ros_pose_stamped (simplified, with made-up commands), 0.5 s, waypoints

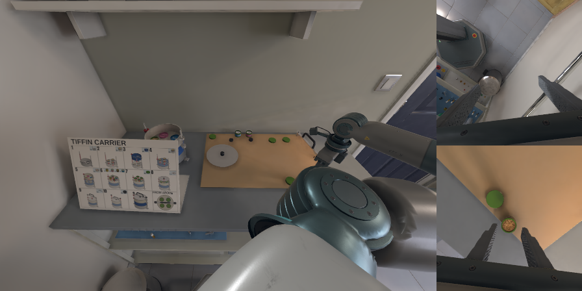R 94 -635 944, 0 0 -100, -12 -99 0, 54. L 197 554 1194, 0 0 -100, 0 100 0, 128. Base. Head -45 41. Camera 109 -59 1463, 53 -53 -66, -70 -71 0
right_pose: {position: {x: 0.0941, y: -0.6352, z: 0.9442}, orientation: {x: -0.998, y: 0.062, z: -0.002, w: 0.001}}
right_gripper: {position: 0.0536}
left_pose: {position: {x: 0.1966, y: 0.5537, z: 1.1938}, orientation: {x: 0.000, y: -1.000, z: 0.000, w: 0.000}}
left_gripper: {position: 0.1280}
base: {forward: 0.0000, left: 0.0000, turn_left: 0.000}
head: {pan: -0.778, tilt: 0.722}

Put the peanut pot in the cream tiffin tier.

right_pose: {position: {x: 0.0939, y: -0.6339, z: 0.8941}, orientation: {x: -0.998, y: 0.062, z: -0.002, w: 0.001}}
left_pose: {position: {x: 0.1964, y: 0.5538, z: 1.1938}, orientation: {x: 0.000, y: -1.000, z: 0.000, w: 0.000}}
base: {forward: -0.0001, left: -0.0002, turn_left: 0.000}
